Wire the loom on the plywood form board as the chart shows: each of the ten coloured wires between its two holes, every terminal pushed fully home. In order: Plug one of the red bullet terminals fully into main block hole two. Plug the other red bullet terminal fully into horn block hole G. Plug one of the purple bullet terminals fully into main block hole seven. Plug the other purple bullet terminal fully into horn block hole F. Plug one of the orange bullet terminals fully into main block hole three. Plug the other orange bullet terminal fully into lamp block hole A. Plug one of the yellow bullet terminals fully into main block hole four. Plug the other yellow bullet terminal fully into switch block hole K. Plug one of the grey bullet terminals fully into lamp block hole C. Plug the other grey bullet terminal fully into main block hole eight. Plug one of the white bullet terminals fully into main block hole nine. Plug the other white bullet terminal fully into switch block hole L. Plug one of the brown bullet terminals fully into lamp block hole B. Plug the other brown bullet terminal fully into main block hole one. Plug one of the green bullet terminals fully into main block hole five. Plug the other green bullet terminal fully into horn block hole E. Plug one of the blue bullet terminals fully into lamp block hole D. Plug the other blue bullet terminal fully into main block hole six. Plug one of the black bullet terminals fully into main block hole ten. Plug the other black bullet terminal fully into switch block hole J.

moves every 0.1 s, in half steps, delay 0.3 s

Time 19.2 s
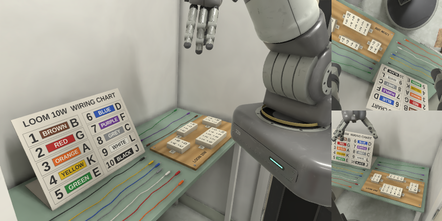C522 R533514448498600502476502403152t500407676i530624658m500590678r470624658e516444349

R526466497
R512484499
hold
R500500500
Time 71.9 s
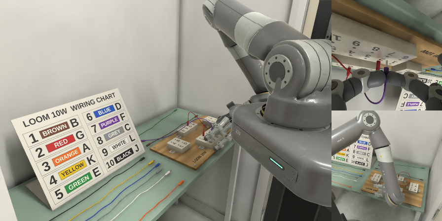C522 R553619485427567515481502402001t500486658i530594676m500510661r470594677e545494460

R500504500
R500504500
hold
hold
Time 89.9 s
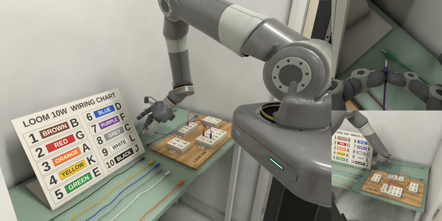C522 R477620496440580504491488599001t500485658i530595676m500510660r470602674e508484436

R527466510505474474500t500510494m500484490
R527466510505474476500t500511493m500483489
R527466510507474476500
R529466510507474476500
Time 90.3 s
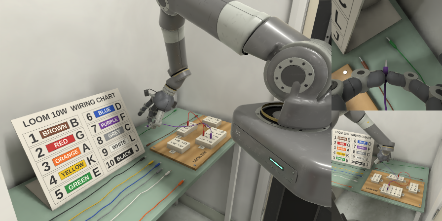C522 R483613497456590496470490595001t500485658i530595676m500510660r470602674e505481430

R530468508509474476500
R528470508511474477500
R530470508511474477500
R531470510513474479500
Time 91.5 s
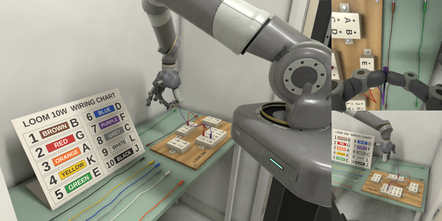C522 R505594504502599513419494558001t500485659i530594677m500510660r470602674e494476409

R541498510523472487500t500508495m500488493r500506497
R539506510523474489500t500506496i500499500m500492495
R533518510523474491500i500500501m500490494
R530522508521478491500t500508495i500501500m500488493r500501499e531468518
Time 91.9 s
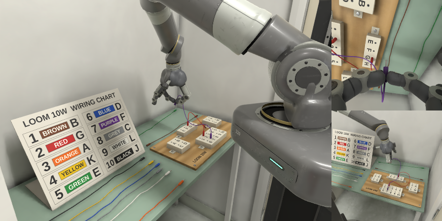C522 R514591507508595529408495540001t500485659i530594676m500510660r470602674e493473404

R520518503514484493500t500509494m500486491r500497501
R508514500510488497500t500510493m500484490r500496502e527478520
R506516500510490497500t500508495i500499500m500488493r500495503e519488517
R506516500508490496500t500506496m500492495r500494503e505500510
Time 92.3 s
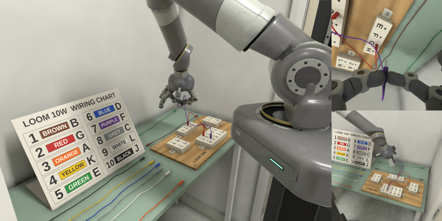C522 R521594510507589545403497522001t500485659i530594677m500510660r470606671e498467407

R508516500508488498500e486516499
R506518500510488499500i500501500r500497501e461542486
R504520500512486499500r500497501e441564475
R504522502514486499500m500491495r500497501e437576472
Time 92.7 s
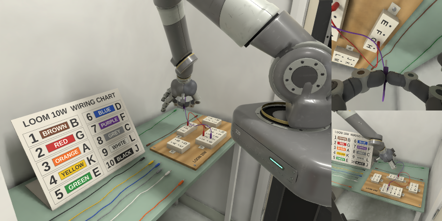C522 R522597510505586551401498514001t500485659i530593677m500510660r470600674e499467409

R504522504514486499500m500492495r500497501e443582475
R506528502516482499500m500490494
R504534500520478499500i500499500m500491495
R504540500524474499500t500507496m500490494
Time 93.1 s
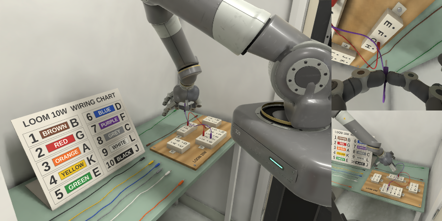C522 R523602510501581558400498504001t500485659i530595677m500510660r470596676e487482404

R502542500526472501500t500508495m500488493
R504530500520480501500t500509495i500501499m500486492
R502514500t500510494m500485491
Rt500508495m500487493
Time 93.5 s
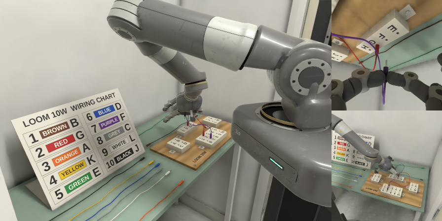C522 R523609511490572569401500486001t500485659i530593677m500510660r470594676e478507400

Rt500506496i500499501m500492495r500499501
Ri500499501r500499500
hold
R500502500i500501500
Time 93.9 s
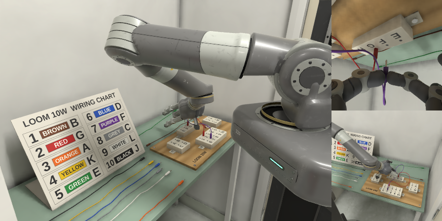C522 R524612511485567573402500480001t500485659i530594676m500510660r470594676e477512400

R500514500
R500524498
R500528498
R500524500
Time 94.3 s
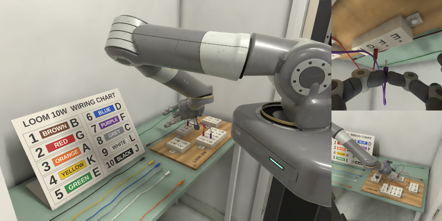C522 R524613511485567573402500480001t500485659i530595677m500510660r470593676e477513400

R500518500
R500512500
R502508500
R502506500
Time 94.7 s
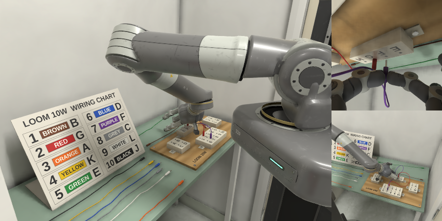C522 R523619511485567573402500480001t500485659i530595677m500510660r470593676e477518401

R500504500
hold
R500502500
hold
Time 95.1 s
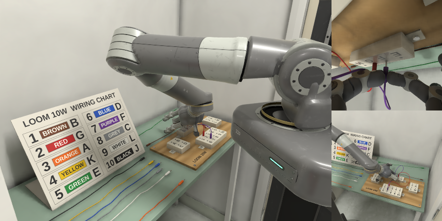C522 R524620511485567573402500480001t500485659i530595677m500510660r470593676e477519401

hold
R498502500
R498504500t500509495i500502498m500487493r500504499
R500506500t500513492m500481488
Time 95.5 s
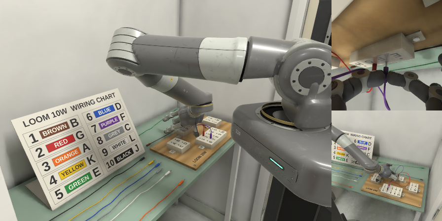C522 R524620511485567573402500480001t500485658i530595677m500510660r470593676e477519401

R500506500t500516490i500501499m500476484r500502499
R498506500t500518488m500473480r500499500
R498508500t500520486i500499501m500470477
R498508500t500523484m500467473
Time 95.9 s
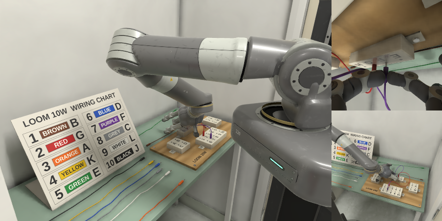C522 R524621511485567573402500480001t500486659i530596675m500510660r470597675e477520401

R498508500t500525481m500464469r500499501e496510494
R498508500
R498510500i500499500
hold
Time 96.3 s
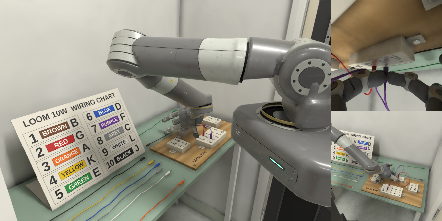C522 R524622511486567573402500481001t500486659i530596676m500510661r470596676e477521401

R498512500
R498514500
R498514500
R498514500
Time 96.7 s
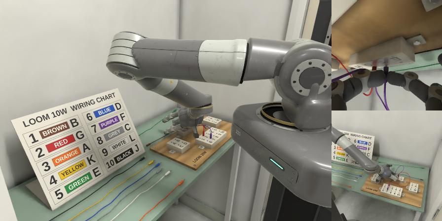C522 R524622511486567573402500480001t500486659i530594676m500510661r470595676e477522401

R498512500
hold
hold
hold
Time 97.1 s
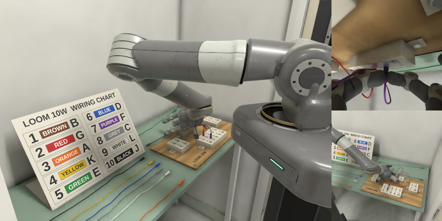C522 R524623511486567573402500480001t500486659i530594676m500510661r470595676e477523401

R498506500t500522484i500503499m500467473r500503498
R500502500t500512491i500513493m500481486r500514492
R500500500t500500497i500524485m500500496r500524485
R500496500t500495499m500507499
R500478498t500494499i500515490m500508500r500515490
R500456496498498500500i500508495m500508502r500509493
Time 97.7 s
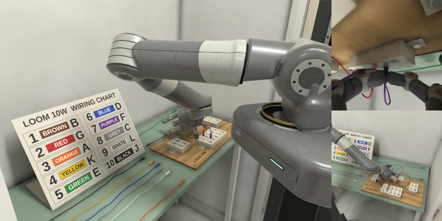C522 R524623511485567573402500480001t500486659i530601673m500510661r470602672e477522401

R498448494490488497500t500498500i500505496m500503501r500506495
R499448490482478497500i500504497
R499450486478472497500r500502498e524424533
R497452480478472495500i500505496
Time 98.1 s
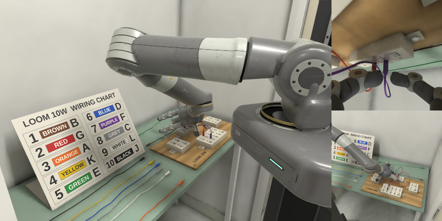C522 R523617510484568571402500478014t500481657i530622659m500517660r470622659e478513402

R496456472478472493500i500502498
R494460466478472493500
R494466462478472493500i500501499
R492472457480472491500i500503497
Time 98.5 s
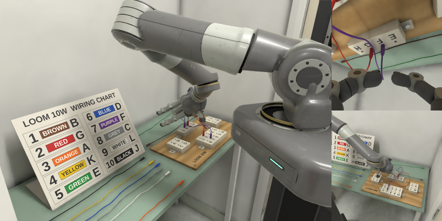C522 R522606506474578556409499459014t500481657i530624658m500517660r470624657e483498407

R491478453481470489500i500503497
R489482451481470487500e499486484
R491488451481472487500i500503497e495494482
R489494449481472487500e493496480
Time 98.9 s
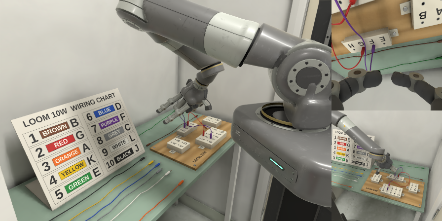C522 R521600497470587538419498441014t500481657i530623659m500517660r470624657e485490406

R489496447483472485500e491500475
R491498447485470485500e488504471
R491502449485470483500
R491506449485472483500
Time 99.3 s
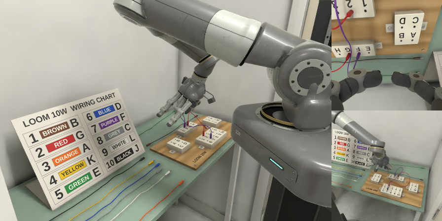C522 R519597486473594520434497425014t500481657i530622659m500517660r470624657e483489401

R489506449487472483500
R489508449487472481500
R491510449489472479500
R491512449489472481500e479530449
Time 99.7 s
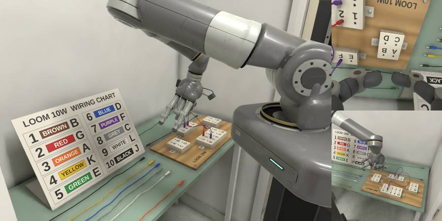C522 R518598474482598505451495413014t500481657i530622659m500517660r470624657e480491393

R489512449491472481500
R491514451493470480500
R491516451493470480500
R491516451493472480500
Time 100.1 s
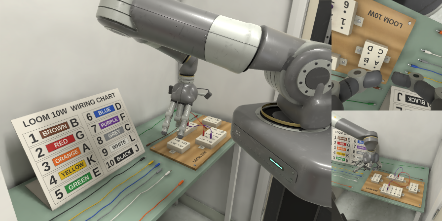C522 R516600462497600495470494405014t500481657i530622659m500517660r470624657e476497382

R491516451495472478500
R489518449497470478500
R489520449497470480500
R491520451499472480500e505546420
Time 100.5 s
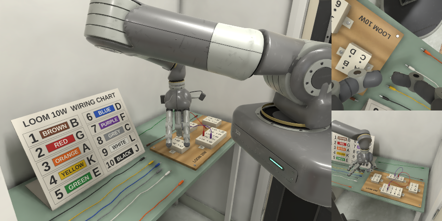C522 R514603452514599492491493401014t500481657i530622659m500517660r470624657e474504367

R493520454499472478500
R491520451501472478500
R491520453503470478500
R493522454503470478500
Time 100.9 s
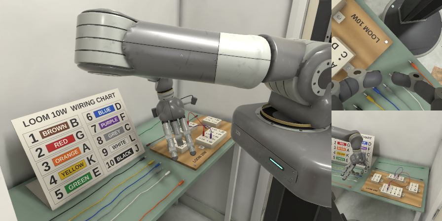C522 R513608441531595496513492401014t500481657i530622659m500517660r470624657e475513349

R491522453503470480500
R491522455505472480500
R493524454507472480500e549552411
R491526453509470480500e557552411
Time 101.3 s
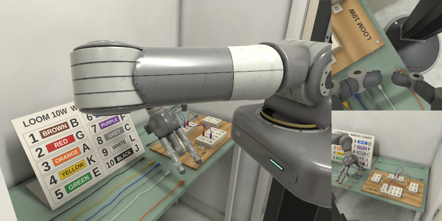C522 R511612431547588507533490406014t500481657i530622659m500517660r470624657e481522329

R493528455509470480500e559546421
R492526457509472482500e560544431
R492526459507478486500
R494526466505484490500
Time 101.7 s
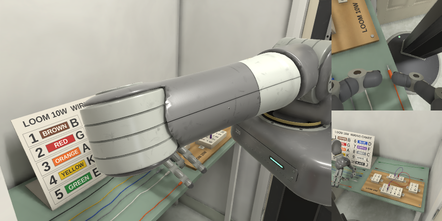C522 R509617421556580524552489415014t500481657i530622659m500517660r470624657e493533311

R497518482502492496500
hold
hold
hold
